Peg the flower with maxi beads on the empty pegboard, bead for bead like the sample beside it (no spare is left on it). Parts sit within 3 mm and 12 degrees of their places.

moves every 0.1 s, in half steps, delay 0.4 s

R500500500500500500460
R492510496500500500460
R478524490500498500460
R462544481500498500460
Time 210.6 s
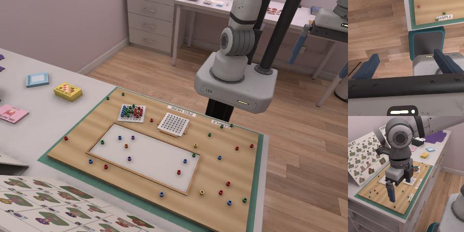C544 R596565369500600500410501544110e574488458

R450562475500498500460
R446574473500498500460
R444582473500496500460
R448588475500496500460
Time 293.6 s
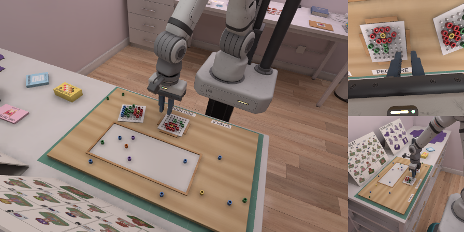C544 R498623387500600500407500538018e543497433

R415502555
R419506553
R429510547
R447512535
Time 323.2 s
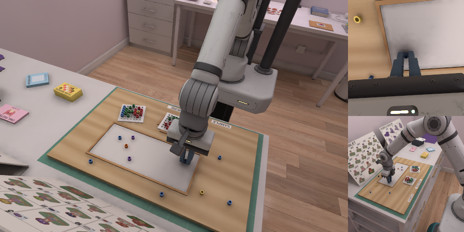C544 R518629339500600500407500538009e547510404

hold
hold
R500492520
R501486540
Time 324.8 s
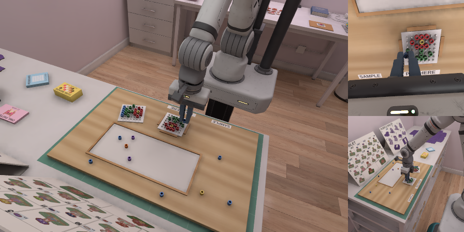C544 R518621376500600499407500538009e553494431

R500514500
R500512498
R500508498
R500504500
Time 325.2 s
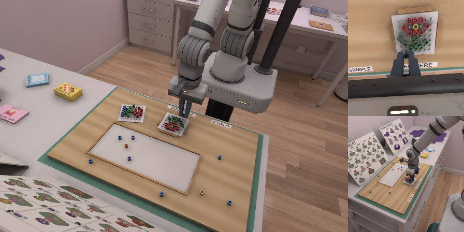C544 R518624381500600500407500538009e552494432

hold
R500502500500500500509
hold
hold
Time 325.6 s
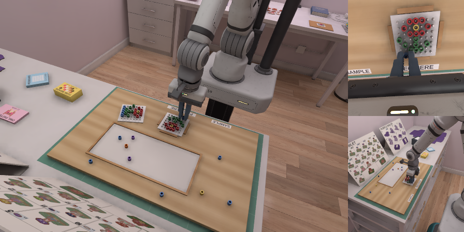C544 R518626381500600500407500538009e551495430

hold
hold
hold
R512492486
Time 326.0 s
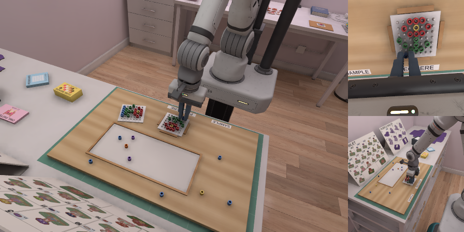C544 R518626381500600500407500538014e551495430

R523484468
R539482443
R549484429
R555488421
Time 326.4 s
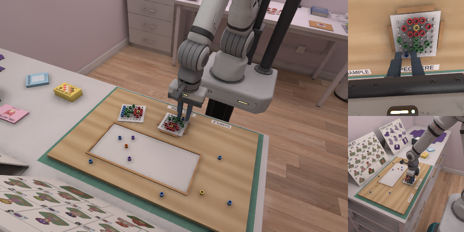C544 R519626380500600500407500538018e552495430

R555492419
R555498419
R555502421
R553506425
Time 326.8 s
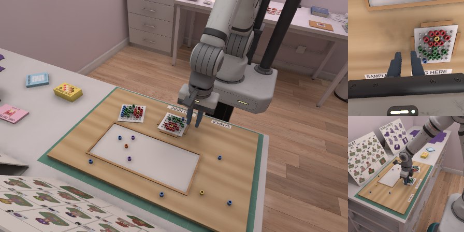C544 R528623367500600500407500538018e556496425

R547508433
R533512451
R522512470
R510506486
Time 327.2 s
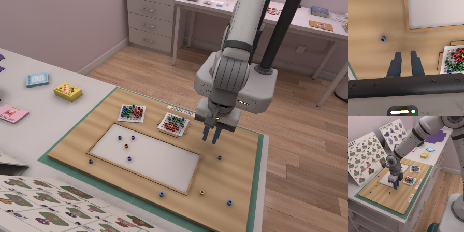C544 R539623351500600500407500538018e559500416

R504502494
hold
hold
R500510500
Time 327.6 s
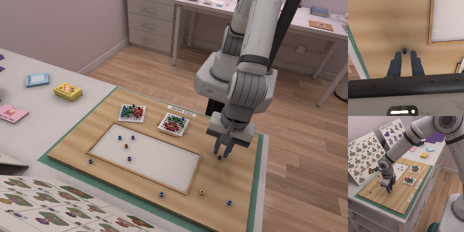C544 R545625343500600500407500538018e561503410

R500518500
R500518500
R500510502
R500504502
hold
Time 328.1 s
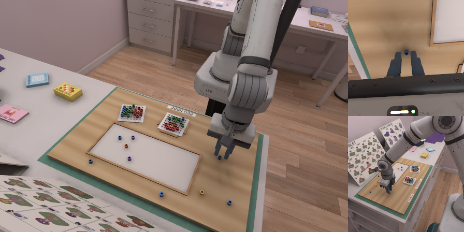C544 R545626343500600500407500538018e560504409

R500500500500500500489
hold
hold
hold
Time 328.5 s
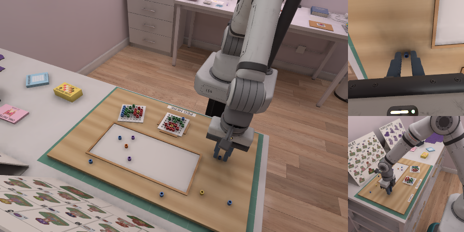C544 R545628343500600500407500538018e560504408

hold
hold
R500496500
R500480500
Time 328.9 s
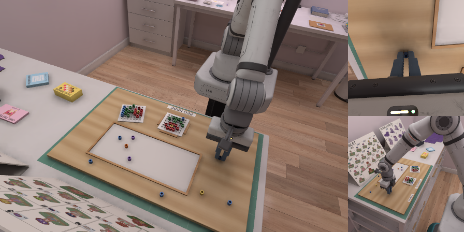C544 R545628343500600500407500538009e560504408

R500464500
R500470500
R500486500
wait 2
R486492518
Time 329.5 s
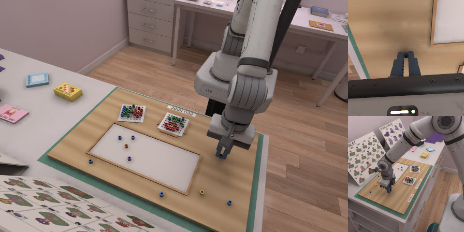C544 R545624343500600500407500538009e561502411

R473486538
R455482561
R445486577
R437492585
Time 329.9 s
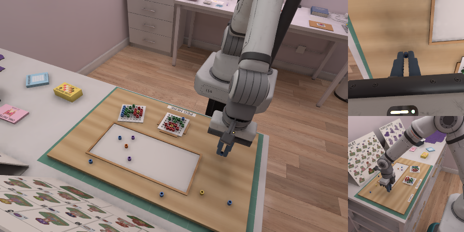C544 R544623343500600500407500538009e561502412

R437496587
R437500587
R439506585
R443510577
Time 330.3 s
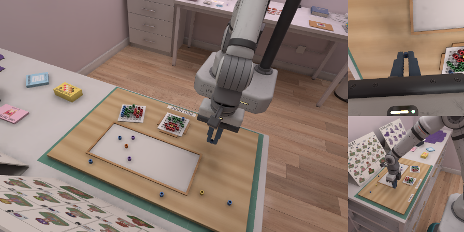C544 R535620356500600500407501538009e558497422

R453512567
R467512547
R480512528
R490514512
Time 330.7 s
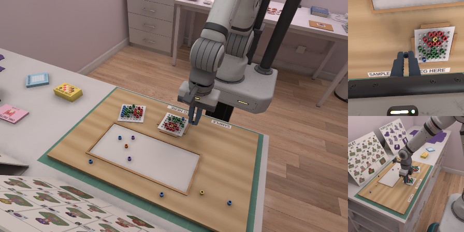C544 R522621374501600499407501538009e554494431

R496514504
R500514500
R500512498
R500508498
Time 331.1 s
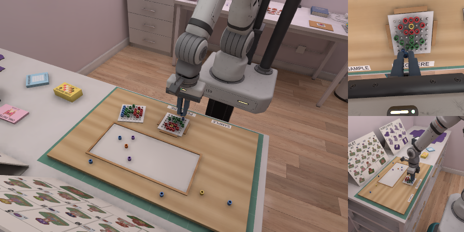C544 R516623383500600500407500538009e552494433

R500504498
R502502498
R500502498500500500509
hold
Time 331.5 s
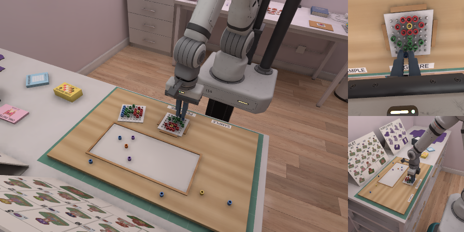C544 R516626383500600500407500538009e551495431

hold
hold
hold
hold
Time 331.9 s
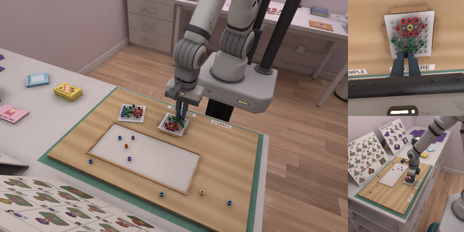C544 R516626382500600500407500538015e550495431

R482492490
R458484479
R429482463
R413484453
R403490448
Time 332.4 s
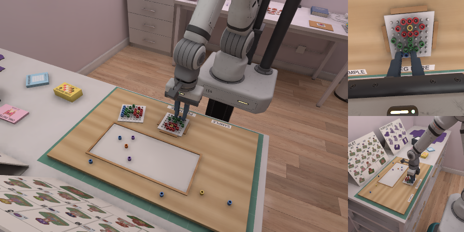C544 R515626382500600500407500538018e550495430

R399494448
R399498448
R401500448
R409506451
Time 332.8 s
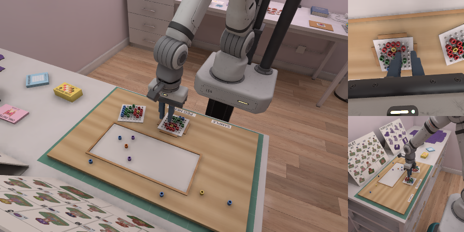C544 R495623372500600500407500538018e542500425

R419510457
R439512467
R460510479
R480506490
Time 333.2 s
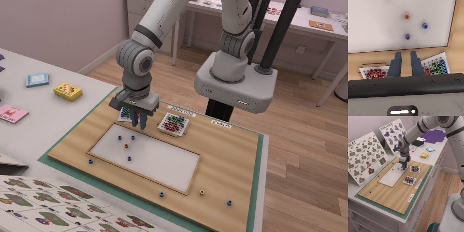C544 R476623361501600500407500537018e530509417

hold
hold
hold
R500510500
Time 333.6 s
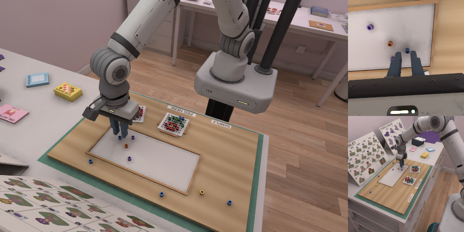C544 R468625357500600500407500538018e524515413

R500520500
R500520500
R500510500
hold
hold
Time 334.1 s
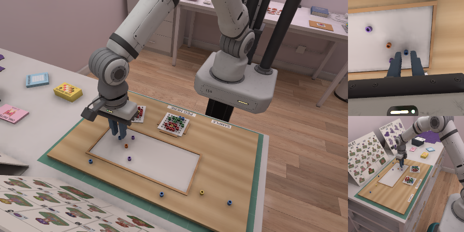C544 R468627357500600500407500537018e523516412

R500500500500500500490
hold
hold
hold
hold
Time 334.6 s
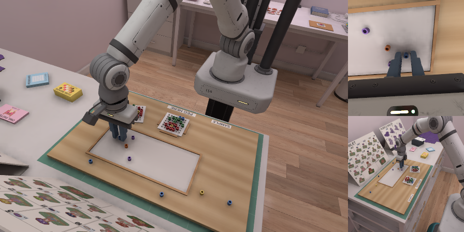C544 R468629357500600500407500538018e523517412

hold
R500488502500500500497
R500468502
R500464500
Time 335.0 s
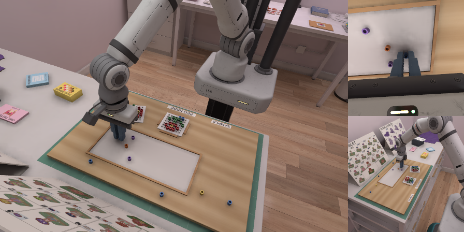C544 R468629357500600500407500538009e523517412

R500480500
R500496500
hold
hold
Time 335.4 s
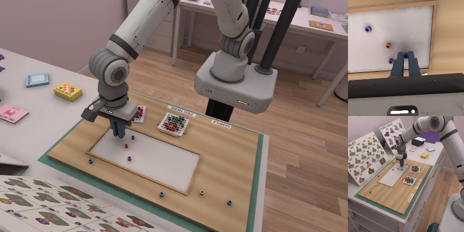C544 R468624358500600500407500538009e524515413

R520492512
R542484525
R571480541
R587486551
R597492556
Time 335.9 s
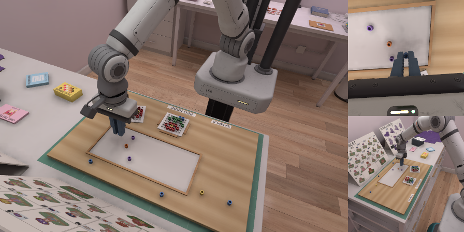C544 R468624358500600500407500538009e525514414

R599494558
R597500558
R595506557
R587510551
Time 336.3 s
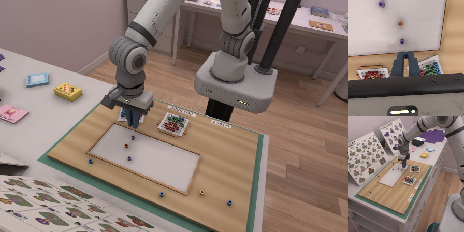C544 R483620366500600500407500538009e536503422

R575512543
R552512529
R532512517
R514514508
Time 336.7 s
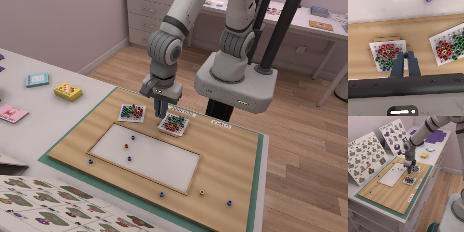C544 R503621378500600500407500538009e547496431

R504514502
R500514500
R500512500
R500508500
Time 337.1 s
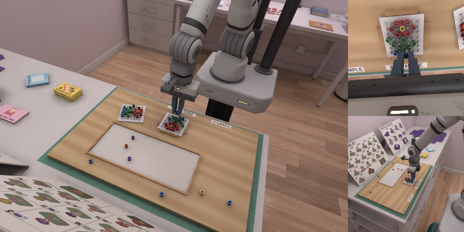C544 R513623384500600500407500538009e551494433

R500504498
R500502498
R500502498500500500509
hold
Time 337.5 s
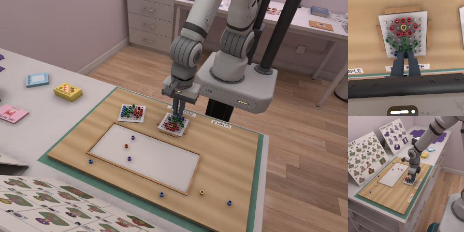C544 R513626384500600500407500538009e549495431

hold
hold
hold
hold
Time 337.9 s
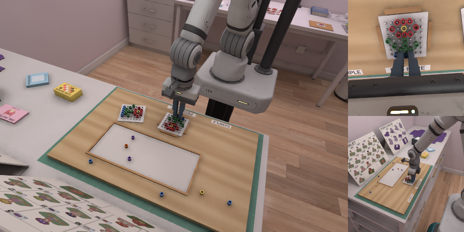C544 R513626383500600500407500538014e549495431

R498494480
R493488456
R489486426
R487486410
R484488400
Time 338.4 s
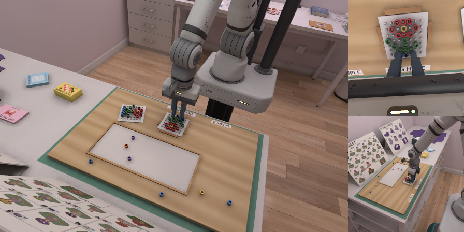C544 R513626382500600500407500538018e549496430

R484490398
R484494396
R484496396
R484498398
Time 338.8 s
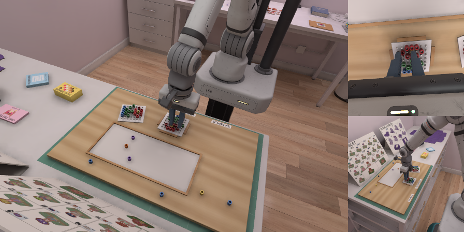C544 R510623365500600500407500538018e547500422

R484500398
R484502398
R484506398
R485508406
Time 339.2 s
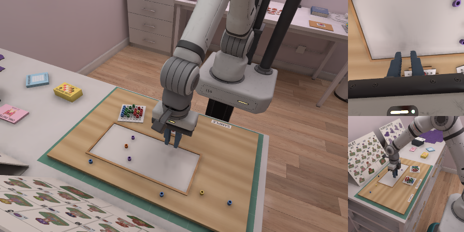C544 R507622343500600500407500538018e544508409

R487510416
R491510438
R495508458
R496504480
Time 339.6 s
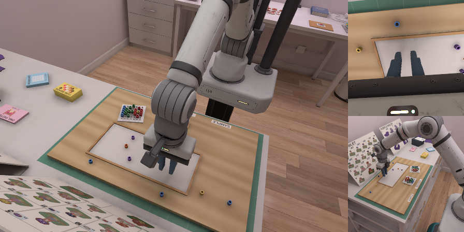C544 R504624323500600501407500537018e540520396

hold
hold
hold
R500510502
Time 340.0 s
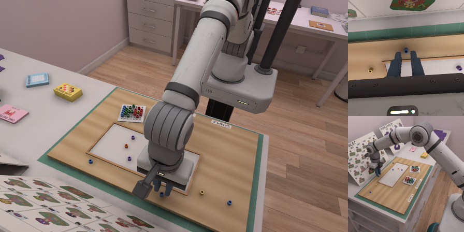C544 R502625313500600500407500537018e539527390

R500520502
R500520502
R500510500
hold
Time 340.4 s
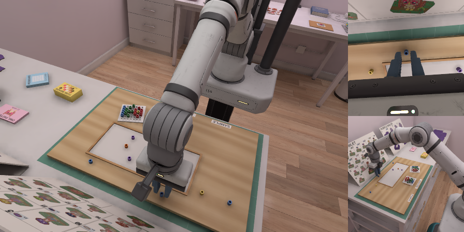C544 R502626313500600500407500537018e539527389

hold
R500498500500500500490
hold
hold
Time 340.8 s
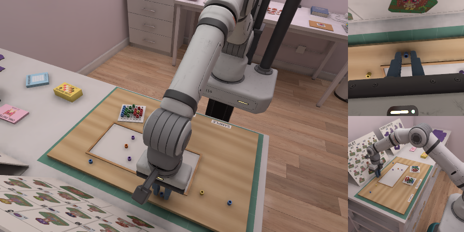C544 R502629313500600500407500537018e538529389

R500500500
R500496500
R500480500
R500464502
R500470502
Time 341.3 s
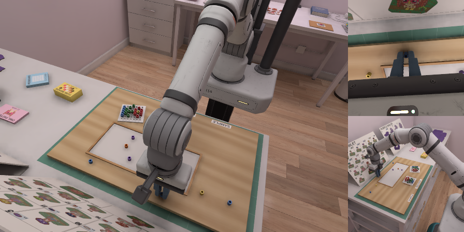C544 R502629313500600500407500537009e538529389

R500488500
hold
hold
R502492524
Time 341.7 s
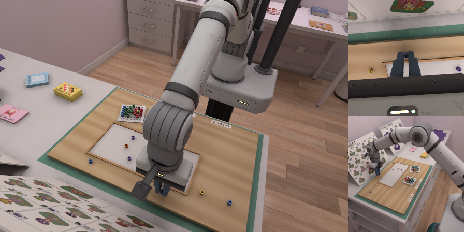C544 R502624313500600500407500537009e539526390

R507488548
R509482578
R511486596
R512490606
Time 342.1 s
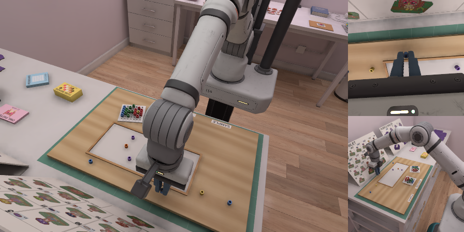C544 R502623314500600500407500537009e539525391

R514492608
R514496608
R512498608
R512500608
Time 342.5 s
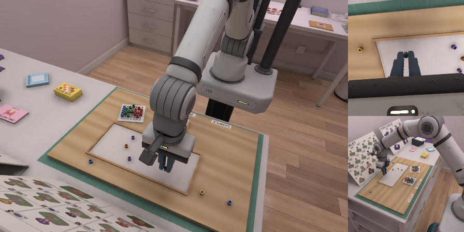C544 R504621333500600500407500537009e542513403

R514502606
R514504606
R512506606
R511508596
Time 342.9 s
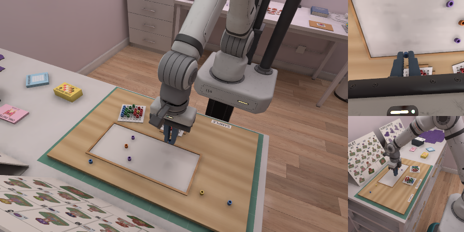C544 R507620355500600499407500538009e545502417

R511510582
R507512556
R505510534
R500512516
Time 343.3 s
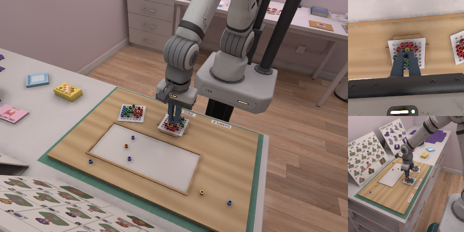C544 R510621376500600499407500538009e549496430

R500512506
R500514500
R500512498
R500508498
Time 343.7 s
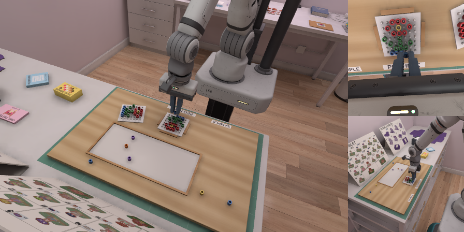C544 R511623385500600500407500538009e550495433

R500506498
hold
R502502500500500500509
hold
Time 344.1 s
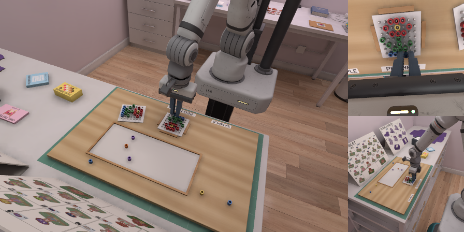C544 R511626385500600500407500538009e548495432

hold
hold
hold
hold
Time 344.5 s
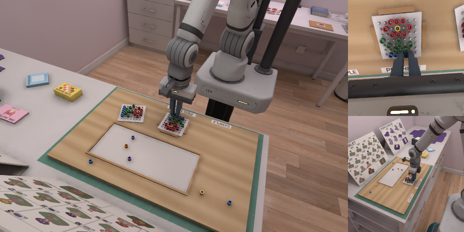C544 R511626385500600500407500538013e548496431

R482494484
R461488467
R437486447
R425486437
R417488429
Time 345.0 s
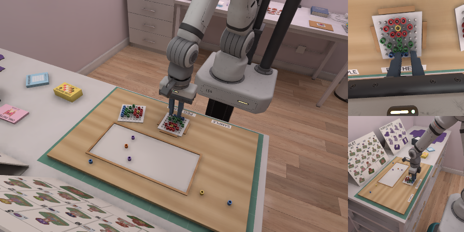C544 R510626384500600500407500538018e548496431

R415490427
R415494427
R415496429
R415498429
